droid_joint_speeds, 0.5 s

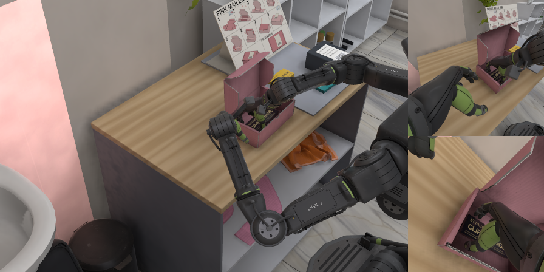R joints 84 -1 -84 78 47 -83 73, 541 115 23, 0 0 -100, 100 10 0, 71, tips 15 4 124, 24 90 125, 7 90 126, -10 40 66, -21 38 59. L joints 47 60 -19 102 95 -79 25, 477 264 132, -15 -55 -82, -96 26 0, 69, tips 15 -4 124, 24 -89 125, 6 -89 125, -10 -40 66, -22 -39 60. Torso joints 249. Base. Camera -291 1198 1175, 53 -54 -66, -72 -69 -1

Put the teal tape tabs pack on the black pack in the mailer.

[0.18, 0.43, 0.21, 0.60, 0.24, -0.32, 0.01, 0.28, 0.000, -0.001, 0.000, 0.002, 0.000, 0.000, 0.000, 0.000, 0.000, 0.000, -0.001, 0.003, 0.000, 0.002, 0.002, -0.02, 0.00, 0.00, 0.00, 0.00, 0.01, -0.01, 0.27, 0.000, 0.000, 0.000, 0.000, 0.000, 0.000, 0.000, 0.000, 0.000, 0.000, 0.000, 0.000, 0.000, 0.000, 0.000, 0.004, 0.000, 0.000, 0.000]
